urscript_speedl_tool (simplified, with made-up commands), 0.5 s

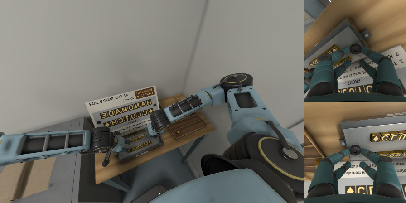R 11 552 297, -9 96 28, -95 0 -30, 23, tips 19 -20 131, 19 20 131, -19 19 130, -19 -18 131. L -165 553 220, 7 96 28, -98 0 22, 23, tips 19 20 131, 19 -19 131, -19 -18 131, -19 18 130. Base. Head -28 45. Camera 1458, 0 71 71, 100 0 0

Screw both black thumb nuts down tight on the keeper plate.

right: speedl(in_tool([-0.001, 0.000, 0.000, 0.01, 0.00, 0.05]), a=5)
right: rq_move(244)
right: set_thumb([0.000, 0.012, -0.004])
right: set_index([0.000, -0.016, -0.006])
right: set_middle([0.000, -0.016, -0.005])
right: set_ring([0.000, 0.016, -0.005])
left: speedl(in_tool([0.000, 0.000, 0.000, 0.01, 0.01, 0.04]), a=5)
left: rq_move(243)
left: set_thumb([0.000, -0.008, -0.001])
left: set_index([0.000, 0.012, -0.004])
left: set_middle([0.000, 0.010, -0.002])
left: set_ring([0.000, -0.010, -0.002])
set_base([0.000, 0.000, 0.000])
set_head([0.00, 0.00])
